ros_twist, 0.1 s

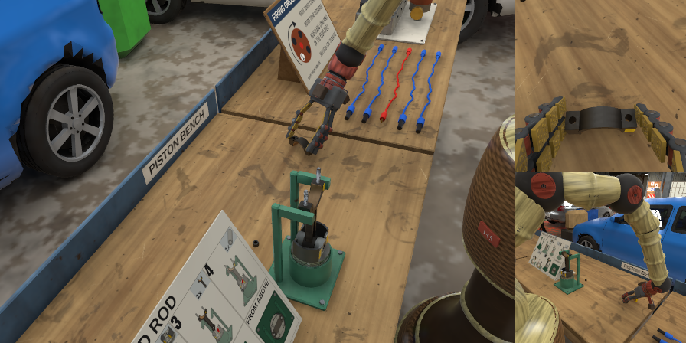R 450 -483 45, 62 26 -74, 36 -93 -2, 82. Base. Camera 845 473 814, -20 -73 -65, -95 30 -5

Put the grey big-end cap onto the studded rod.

twist: {linear: {x: 0.026, y: 0.108, z: 0.185}, angular: {x: 0.24, y: 0.85, z: -0.28}}
gripper: {position: 0.073}
cmd_vel: {linear: {x: 0.000, y: 0.000}, angular: {z: 0.00}}
